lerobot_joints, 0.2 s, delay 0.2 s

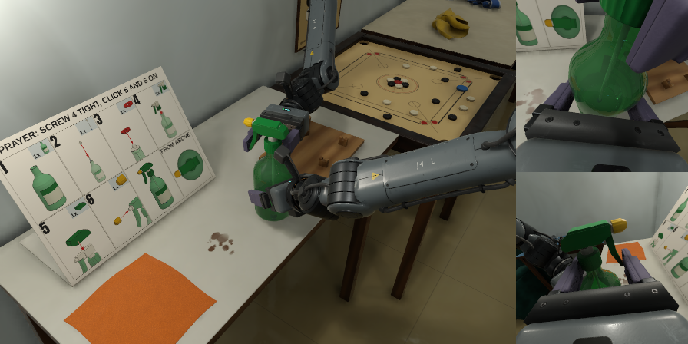R joints 39 26 -105 79 42 5 -123, 483 50 192, 62 78 -7, 78 -63 -6, 70. L joints 35 35 -80 73 -18 16 -145, 466 56 83, 23 -80 -55, -95 -30 3, 86. Torso joints 600. Base. Camera 643 749 705, -16 -76 -63, -98 20 0
{"right_j1.pos": 39.2, "right_j2.pos": 25.8, "right_j3.pos": -105.4, "right_j4.pos": 78.7, "right_j5.pos": 41.5, "right_j6.pos": 4.7, "right_j7.pos": -123.0, "right_grip.pos": 74, "left_j1.pos": 35.4, "left_j2.pos": 35.1, "left_j3.pos": -80.2, "left_j4.pos": 72.5, "left_j5.pos": -17.9, "left_j6.pos": 15.9, "left_j7.pos": -145.1, "left_grip.pos": 92, "t1.pos": 599.7, "forward.pos": 0.0, "left.pos": 0.0, "turn_left.pos": 0.0}

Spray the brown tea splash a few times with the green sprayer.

{"right_j1.pos": 37.8, "right_j2.pos": 23.4, "right_j3.pos": -104.2, "right_j4.pos": 78.0, "right_j5.pos": 36.2, "right_j6.pos": 8.3, "right_j7.pos": -113.1, "right_grip.pos": 73, "left_j1.pos": 33.3, "left_j2.pos": 44.4, "left_j3.pos": -79.1, "left_j4.pos": 85.3, "left_j5.pos": -23.4, "left_j6.pos": 5.5, "left_j7.pos": -134.3, "left_grip.pos": 87, "t1.pos": 599.8, "forward.pos": 0.0, "left.pos": 0.1, "turn_left.pos": 0.0}
